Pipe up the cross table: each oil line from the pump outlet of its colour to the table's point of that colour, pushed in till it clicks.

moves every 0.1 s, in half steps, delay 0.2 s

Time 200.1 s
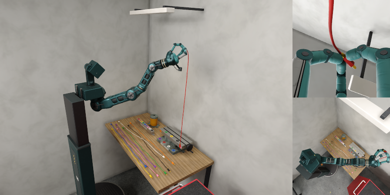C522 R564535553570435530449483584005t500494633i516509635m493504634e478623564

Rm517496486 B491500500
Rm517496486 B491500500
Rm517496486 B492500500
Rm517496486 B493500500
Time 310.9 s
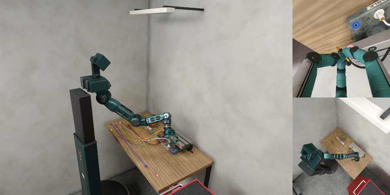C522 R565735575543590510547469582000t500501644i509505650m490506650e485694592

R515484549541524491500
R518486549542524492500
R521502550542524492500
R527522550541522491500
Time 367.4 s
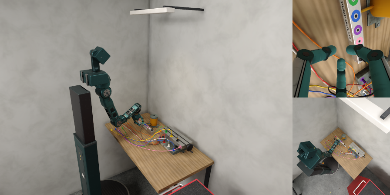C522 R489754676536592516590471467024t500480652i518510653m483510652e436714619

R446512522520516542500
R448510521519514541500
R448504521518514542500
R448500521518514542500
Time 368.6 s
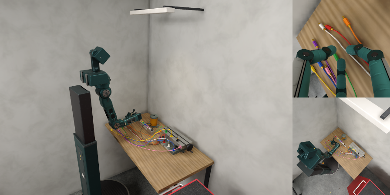C522 R452754692462576552556564448024t500480652i518510653m483510652e432716613

R458538528508508524500
R476538518
R490524510
hold
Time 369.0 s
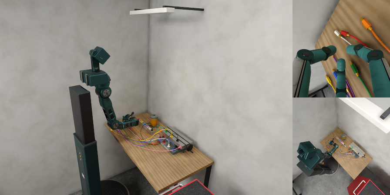C522 R443760698452565559540576449024t500480652i518510653m483510652e431716613

hold
hold
R493506513t500505500i495497499m504498500
R484512528500498500500
R480516533t500505500i495497500
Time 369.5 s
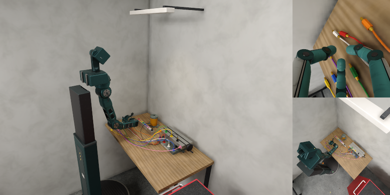C522 R443761698452565559541576450023t500480652i517510653m483510652e431716614

R482520532t500504500i497498500m504498500
R484526525t500509496i489494494m511493494
R488528520500498500500t500501500i499499500m501499500
R493524511t500506497i492495496m507496496
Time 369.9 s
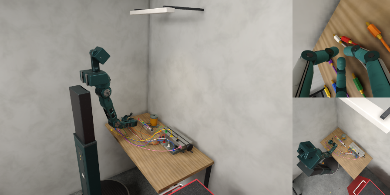C522 R439765705452565559541576450011t500487652i512507652m488507652e433715619

R498516504t500514492i482489487m517490488
Rt500497501i503502502m497501502
R500502500t500495503
hold
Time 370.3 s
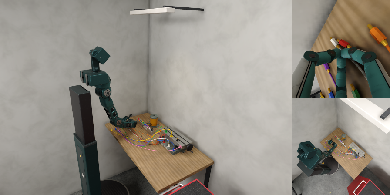C522 R437770707451565558542576450000t500492650i506503649m494504649e434714622

hold
R500502500t500498500i505503501m498501501
Rt500493500i510506501m493504500
Rt500492500i513508501m493504500
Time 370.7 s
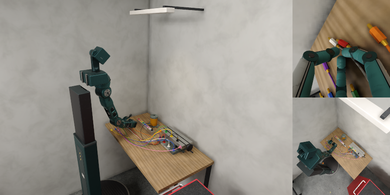C522 R437770707451565558542576450007t500487653i509505652m489506652e435713622

R501500502i514508502
R501500502i513508503m495503501
R503500500i512507504
R502500499i511507504
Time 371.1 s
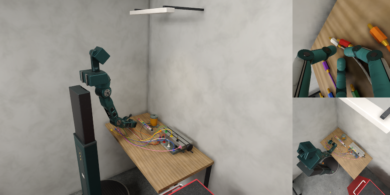C522 R437770707451565559542576451022t500479653i515509650m483510652e435713622

R501502502m500500501
R496502508i510506504m501500500
R490502516
R485504520
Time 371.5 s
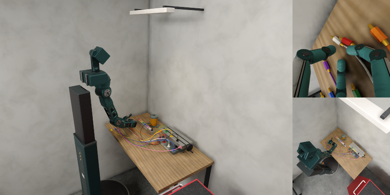C522 R437769707451565559542576450026t500479653i518511651m481511653e434714622

R485506520i508505504
R482506519i507504504
R482506519
R482506519i506503504
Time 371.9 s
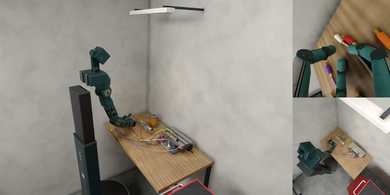C522 R435769710452565559542576451027t500479653i521512652m482511653e434713623

R484508518
R487508513i505503503
Ri505503503
hold
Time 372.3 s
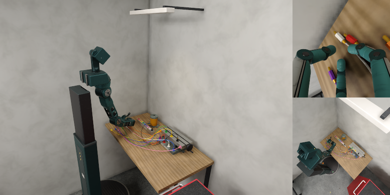C522 R432769714452565559542576451027t500479653i520512653m482511653e433713625

R494508502i505503503
hold
Ri505503502
Ri504503502
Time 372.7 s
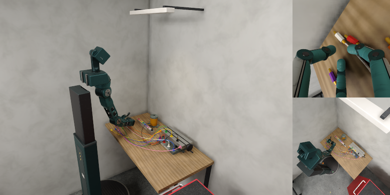C522 R432769714452565559542576451027t500479653i520511653m482511653e433713625

R496498501t500501500i500500501m501499500
R496478501
R504452499i499499500
R519424492501502502500i497499499
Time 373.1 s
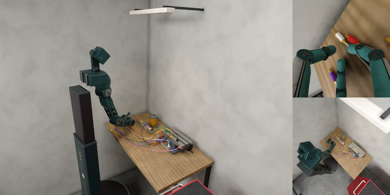C522 R431767714451565559542576450026t500480653i520512654m482510653e432713624

R525434490i498499498
R522476498500504500500
R512514509i499499499
R500532516
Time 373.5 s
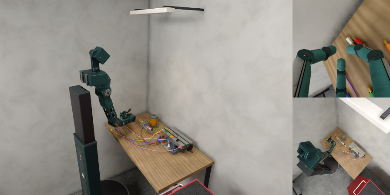C522 R436756713452565560541576450024t500480653i518510653m483510652e431715620

R493528513
R495516507
hold
hold
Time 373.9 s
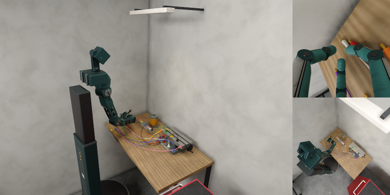C522 R435761716453565560540576449023t500480653i517510652m483510652e433714623

hold
R500500500
R497502502
R490510516
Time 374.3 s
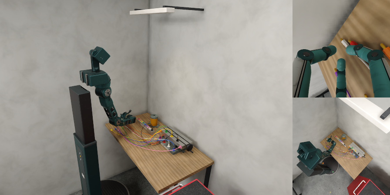C522 R435761715453565560540576449023t500480653i517510652m483510652e433714623

R482520529500502500500
R481532530
R484538525500504500500
R491530515
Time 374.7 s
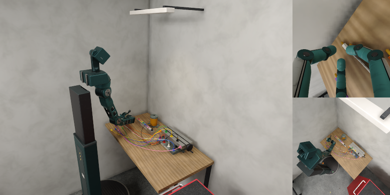C522 R432765720453565560540576449023t500480653i517510652m483510652e433712627

R497520505
R498516497i504502502
R498514497i507504504
Ri509505505
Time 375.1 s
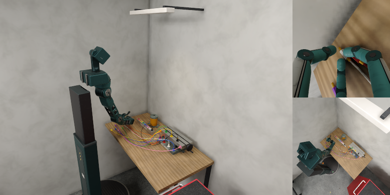C522 R431768722454564562539577449018t500480653i511506649m483510652e435710631

Ri511506505
Ri512507506
Ri514508506
Rt500503500i508504505m502499500
R496506498t500505498i502501501m505497497
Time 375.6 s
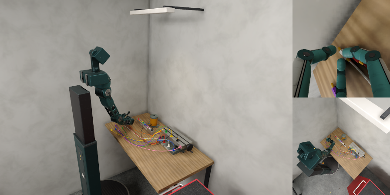C522 R432768723454564562540577449018t500480653i510506649m483510652e435710631

R496500498t500517492i486492492m521488488
R496498498t500528482i471483476m534480472
R499498498t500530478i466480466m535480466
R500502497t500522485i472484474m528484475
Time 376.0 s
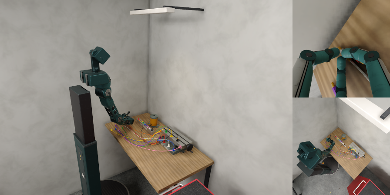C522 R431768722454565561539576449000t500492647i505503647m494503647e434711630

R500506497t500490506i509505506m491505506
R500508500t500491504i506504504m493504505
R501508502t500493503
Rt500495502i509505505m491505505
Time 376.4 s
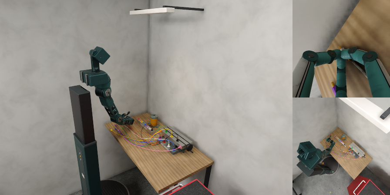C522 R431769722454564561539577449003t500488650i507504649m492504648e435711631

Ri510506505m490506505
Rt500499501i511506506m489506506
Ri511506505m489506506
R501502502500500500500i510506505m489506506
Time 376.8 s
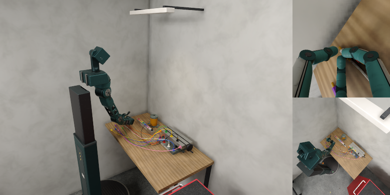C522 R431768722454564561539577449009t500483652i510506650m491505649e435710631

Ri511506505m489506506
Rm491505505
Rm502499499
Rm506497497
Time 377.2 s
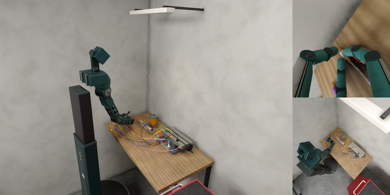C522 R431768723454564562539577450019t500484652i513507652m480511656e435710631

hold
R500500500500500500500
hold
hold
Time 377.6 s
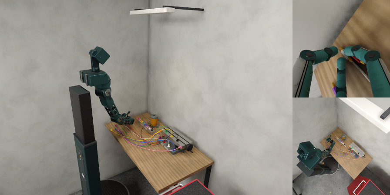C522 R431768723454564562540577450017t500484652i515509653m485508653e435711631

hold
Ri502501500
Ri500500499
R500500500500500500500i499499499
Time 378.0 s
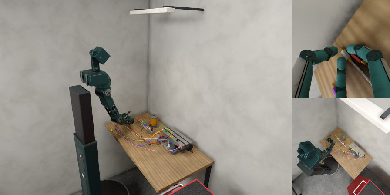C522 R432768723454564562540577450020t500484652i519511655m486508653e435711631

Ri498499499
Ri497498499
Ri497498499
Rt500496500i501500499m497502500
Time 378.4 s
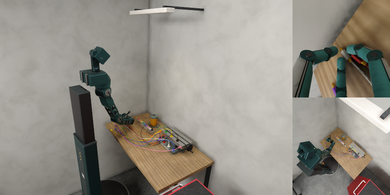C522 R432768723454564562540577450019t500484652i517510654m486508653e435711631

Ri501501499
hold
hold
hold
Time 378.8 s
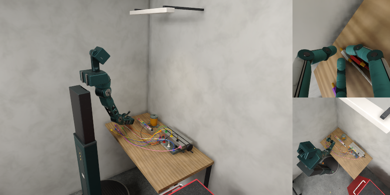C522 R432768723454564562540577450024t500480652i517510652m483510653e435710631

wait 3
R499508496498502501500
R499516493496504501500
R499514493
hold
hold
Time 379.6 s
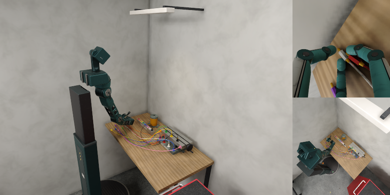C522 R432770722455564562538576448023t500480652i517510652m483510653e435711630

hold
R500506500t500504500i496498500m504498500
R500510500t500505500m501500500
R500512500t500505500i496498500
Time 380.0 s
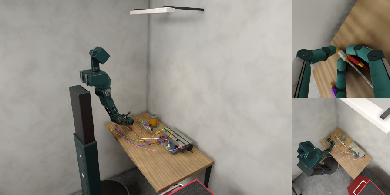C522 R432770722455564562538577448022t500480652i517510652m484509653e435711630

Rt500505500i501500500
Rt500505500
Rt500503498i495497497m504497498
Rt500514492i479488488m520489489
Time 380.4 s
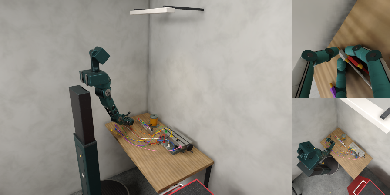C522 R432770722455564562538577449015t500487652i515509652m485509652e435710631

R500508500t500525482i465480472m534480473
Rt500530475i457475456m542476457
Rt500523480i462478459m537479461
Rt500521483m537479462
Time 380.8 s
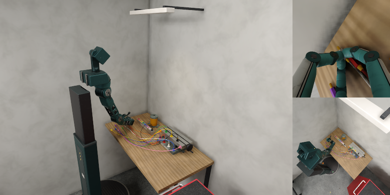C522 R432770722455564562538577448000t500500645i509505649m490506649e435710631

Ri462478460m537479461
Rt500519484
R500504497
R500498497
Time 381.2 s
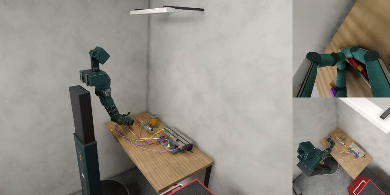C522 R432770722455564562538577448000t500501644i510505650m490506649e435710631

R500484500
R500464500
R512448493497496492500
R535436483491492482500
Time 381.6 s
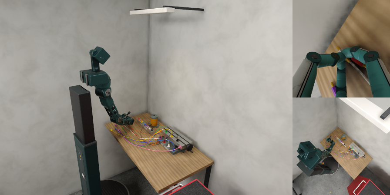C522 R432767722455565561538576448000t500501644i509505650m490506649e433712628

R556444474485490471500
R569464469479488463500
R574478465476486460500
R577482462476484460500
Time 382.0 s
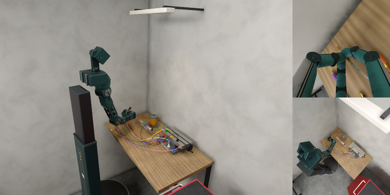C522 R442756717465578551556561444000t500501644i509505650m490506649e434713625

R575484459475484458500
R574486458474486460500
R574488458474488460500
R574490458474488460500
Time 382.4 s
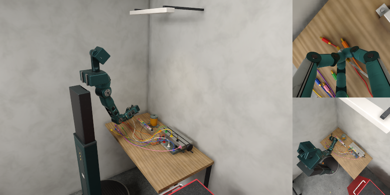C522 R459753708487593533576531443000t500501644i509505650m490506649e438711628

R574490458474486460500
R574490458474486460500
R572488456474488460500
R571488455474488460500
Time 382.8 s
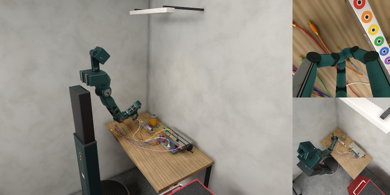C522 R476751698513598515586496448000t500501644i509505650m490506649e442708631

R571486455474486460500
R571488452472486461500
R570490450470488462500
R572492449470488462500
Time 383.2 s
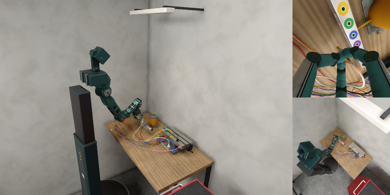C522 R492748687540591499584463461000t500501644i509505650m490506649e443707633

R573502448470486462500
R573520448471488467500
R559536459479492476500
R538544478490496487500
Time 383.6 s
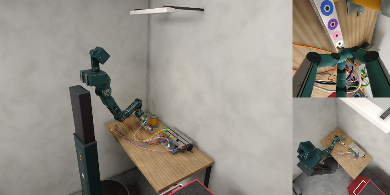C522 R509748676563576486573435479000t500501644i509505650m490506649e443708632

R517534492
R504516499
hold
hold
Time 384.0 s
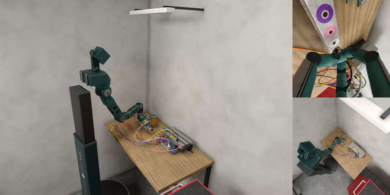C522 R514755673568572484570430483000t500501644i509505650m490506649e443708631

hold
hold
R500506500498498497500
R500510500495496497500
R500512500
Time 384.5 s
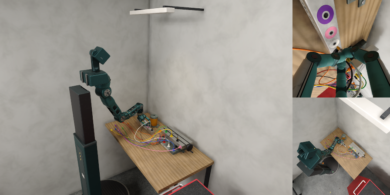C522 R514755673568571484569430484000t500501644i509505650m490506649e443708631

R500510500
R500510500
R500510500
R500510500
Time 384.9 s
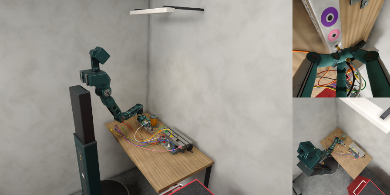C522 R514758673569570484569429486000t500501644i509505650m490506649e443708631

R500510500
R500514500
R500516500500500500500
R500514500
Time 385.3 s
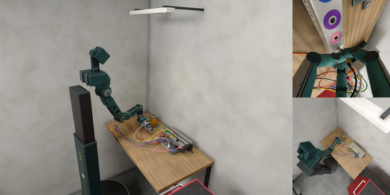C522 R514759673570570484569429486000t500501643i509505650m490506649e443708631

hold
hold
R500506500t500516488i464479465m535480466
R500502500t500502498i479488484m521488485
R500500500t500484507i500500499m500500499
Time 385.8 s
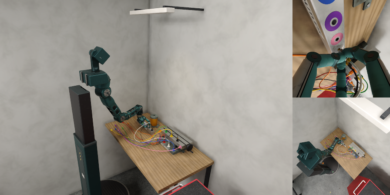C522 R514760673570569484568428486000t500501643i510506650m490506649e442708631

Rt500478509i509505503m491505503
Ri511506503m490506503
Rt500490503i511506503m490506503
R500494500t500491503i504502501m496503502
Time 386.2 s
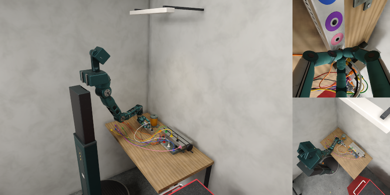C522 R514760673570570484569429486013t500487650i513508651m486508650e443708631

R500486500500502500500t500491503m500500501
R503482500502502499500t500491503i498499500m501499500
R503482500503502500500
R502488499t500501500
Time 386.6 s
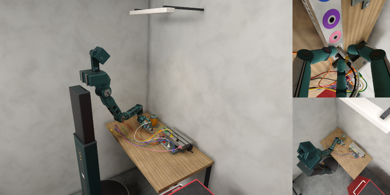C522 R514757673570570483568429485028t500478653i520511653m480511653e443708631

Rt500503499
Rt500503499
hold
Rt500501500
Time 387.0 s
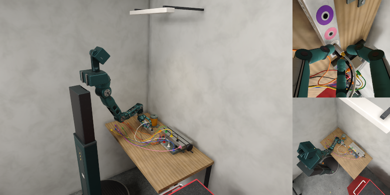C522 R515755673569570484569429484027t500477653i518511653m481511653e443708631

Ri482490494m516490495
Ri478487487m522487487
Ri478487486m522487486
Ri480488483m520488483
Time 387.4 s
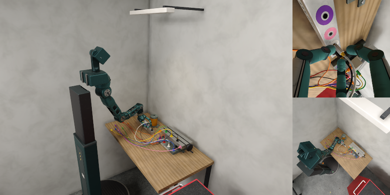C522 R515755673569570484568429484014t500478653i510506650m489507651e443708631

hold
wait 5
R500506500
R498512501
R497518500500500500500
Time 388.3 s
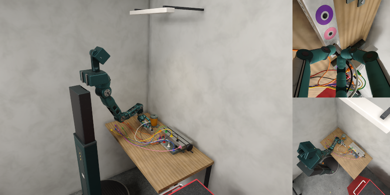C522 R515755673569570484568429484009t500478653i507504648m492504648e443708631

R497522500
R497526500
R500526500
hold
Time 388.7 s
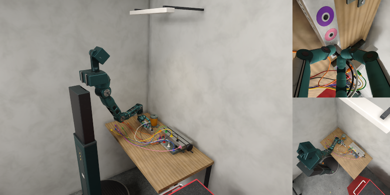C522 R515757673570569484567428484009t500478653i507504648m493504648e443708631

hold
hold
R499510498t500502500i512507506m488507506
R499498498i515508506m486508506
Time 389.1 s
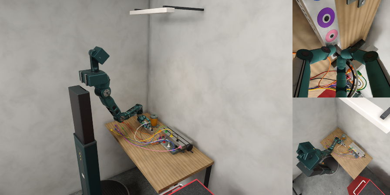C522 R515757673571569484566427483009t500478653i507504648m492504648e443708631

R502494499i516509506m485509507
Ri508504502m494504502
Ri499500500m501499500
R494494499i496498499m503498499
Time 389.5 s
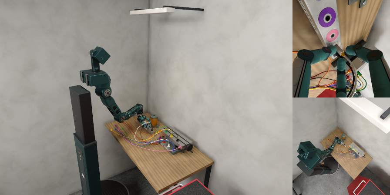C522 R515757673569570484568429484028t500480653i520512654m480512654e443708631

R481474505m503498499
R463454511501500502500
R441450513510504510500
R425462511521510517500
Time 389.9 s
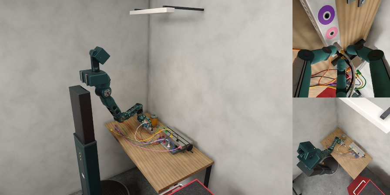C522 R512753674569570484568429484024t500480653i518510653m482510653e441709630

R425484505527514525500
R435506498532516531500
R441516493533516535500
R443518492531514537500
